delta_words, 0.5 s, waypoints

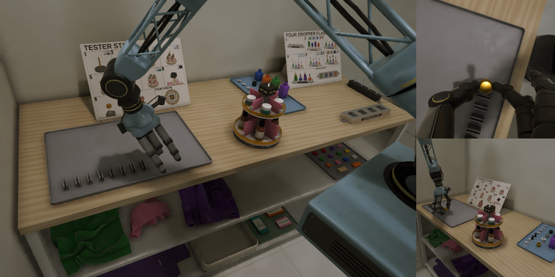R -123 605 740, 26 95 20, 66 -2 -75, 24, tips 0 -24 175, 30 98 175, 0 23 177, -30 100 175. Camera 684, 6 60 80, 99 -10 0

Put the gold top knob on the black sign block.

R right 113 up 69 away 66 tipnear 1 cw 2 close 15t500528488i500496501m500456477r500496501
